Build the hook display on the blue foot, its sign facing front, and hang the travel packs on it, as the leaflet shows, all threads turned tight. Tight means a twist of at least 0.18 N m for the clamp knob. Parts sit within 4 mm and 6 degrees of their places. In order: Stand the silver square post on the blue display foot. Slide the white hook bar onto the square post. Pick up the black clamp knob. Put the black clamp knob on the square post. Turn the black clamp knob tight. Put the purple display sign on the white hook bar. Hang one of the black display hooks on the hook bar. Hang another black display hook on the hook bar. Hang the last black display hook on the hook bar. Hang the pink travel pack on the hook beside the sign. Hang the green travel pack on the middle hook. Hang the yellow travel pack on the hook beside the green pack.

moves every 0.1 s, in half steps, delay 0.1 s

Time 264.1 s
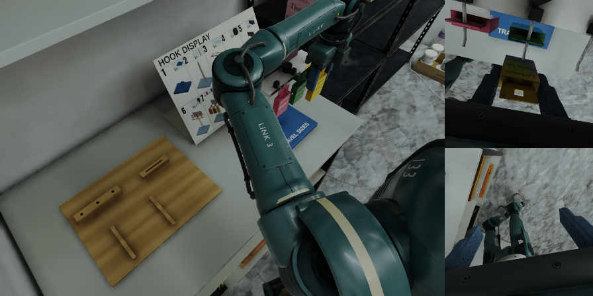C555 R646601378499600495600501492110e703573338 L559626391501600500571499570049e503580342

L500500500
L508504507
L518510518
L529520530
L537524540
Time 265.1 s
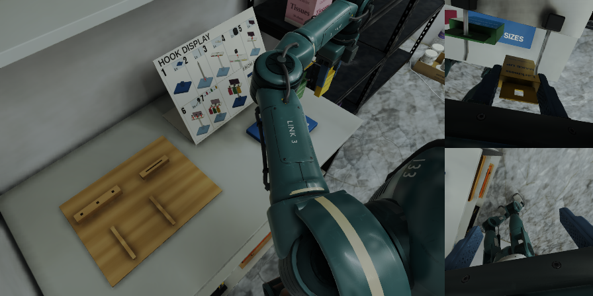C555 R647601378499600495600501492110e703573338 L570634404501600500571500570049e522585346

L487506521
L486506517
L485506514502500501500
L487506512
L484504515
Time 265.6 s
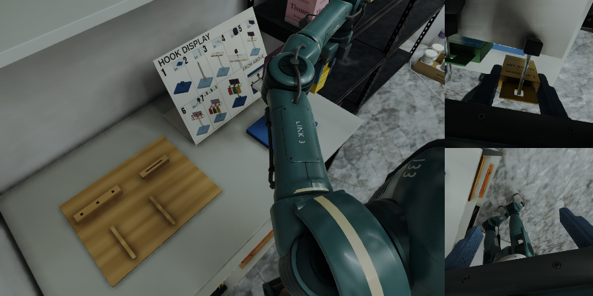C555 R646601378499600495600501492110e703573338 L568636409501600500571500570049e526586347

L484504515
L487506515
L491506511
hold
hold
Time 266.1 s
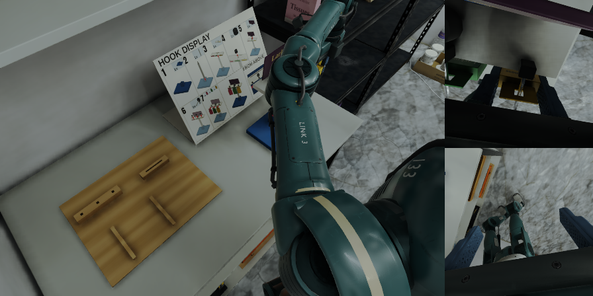C555 R646601378499600495600501492110e703573338 L564637413500600500571500570049e528587347

hold
L500500500500500500511
hold
hold
hold
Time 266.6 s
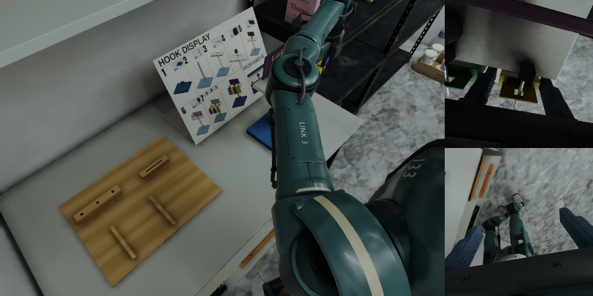C555 R646601378499600495600501492110e703573338 L564637413500600500571500570060e528587347

L504492495
L512478489
L518464482
L525458474
L536460465
L549468452
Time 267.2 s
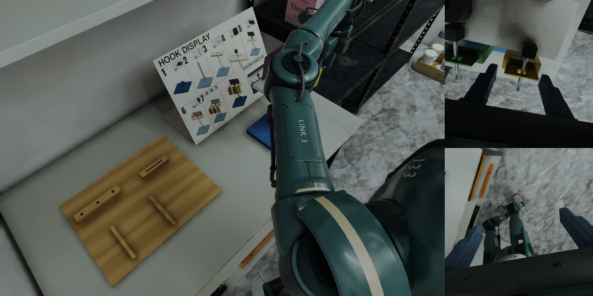C555 R646601378499600495600501492110e703573338 L567631410500600501571499570060e527584346

L558476442
L559480440
L551484447
L540488460
L524492476
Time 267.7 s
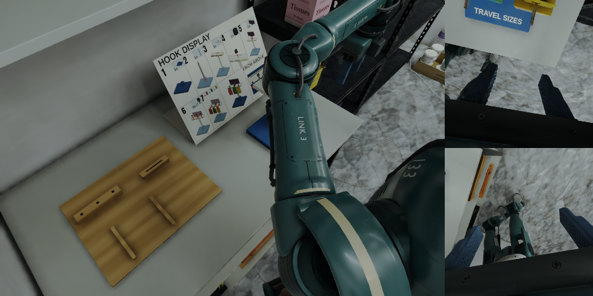C555 R646601378499600495600501492110e703573338 L581624396500600501571500570060e526579346

hold
L501500498
hold
hold
hold
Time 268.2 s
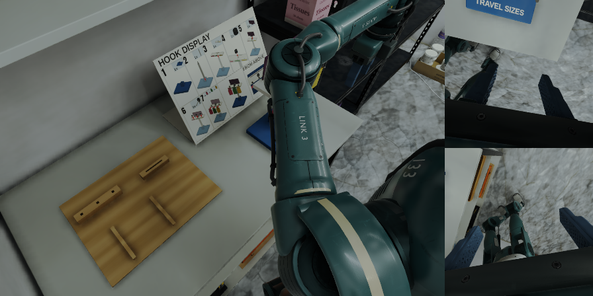C555 R646601378499600495600501492110e703573338 L584623393500600501571500570060e526579345

hold
hold
hold
hold
hold
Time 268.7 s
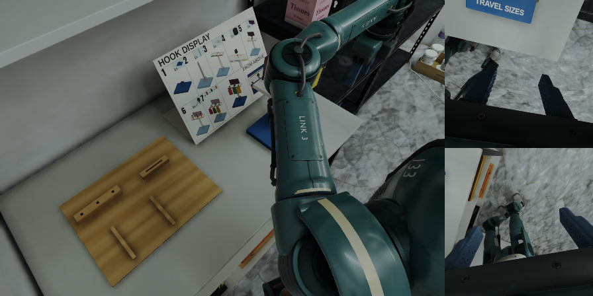C555 R646601378499600495600501492110e703573338 L584623393500600500571500570060e526579345

hold
hold
hold
hold
hold
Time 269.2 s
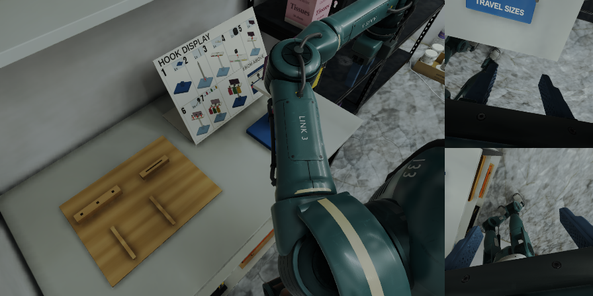C555 R646601378499600495600501492110e703573338 L584623393500600500571500570060e526579345

done
